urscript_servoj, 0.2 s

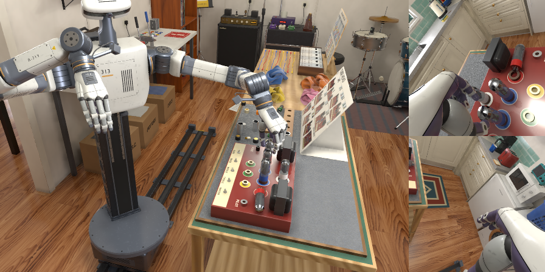R joints 107 45 -72 110 78 -98 62, 524 -166 337, 0 0 -100, 100 0 0, 96, tips 15 -12 123, 21 106 124, 4 106 125, -13 107 122, -28 104 102. L joints 74 50 -58 82 58 -76 31, 682 346 171, 1 1 -100, -100 -7 -1, 24, tips 15 -20 124, 15 -74 125, 6 -44 74, -10 -40 66, -22 -39 59. Torso joints 703. Base. Camera 1398 -342 788, -74 44 -51, 50 86 2
servoj([1.8615, 0.7898, -1.2591, 1.9282, 1.3565, -1.7061, 1.0851]) # right
rq_move(0) # right
set_thumb([0.015, -0.012, 0.123]) # right
set_index([0.021, 0.106, 0.124]) # right
set_middle([0.004, 0.106, 0.125]) # right
set_ring([-0.013, 0.107, 0.122]) # right
set_little([-0.028, 0.104, 0.102]) # right
servoj([1.2994, 0.8761, -1.0165, 1.4395, 1.0047, -1.3222, 0.5342]) # left
rq_move(192) # left
set_thumb([0.015, -0.020, 0.124]) # left
set_index([0.015, -0.074, 0.125]) # left
set_middle([0.006, -0.044, 0.074]) # left
set_ring([-0.010, -0.040, 0.066]) # left
set_little([-0.022, -0.039, 0.059]) # left
set_torso([0.703])
set_base([0.000, 0.000, 0.0000])

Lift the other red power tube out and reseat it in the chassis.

servoj([1.8606, 0.7898, -1.2595, 1.9268, 1.3560, -1.7051, 1.0839]) # right
servoj([1.3634, 0.8004, -1.0357, 1.3739, 0.9948, -1.3399, 0.4068]) # left
set_middle([0.006, -0.043, 0.074]) # left
set_little([-0.021, -0.039, 0.059]) # left
set_base([0.000, 0.000, -0.0002])
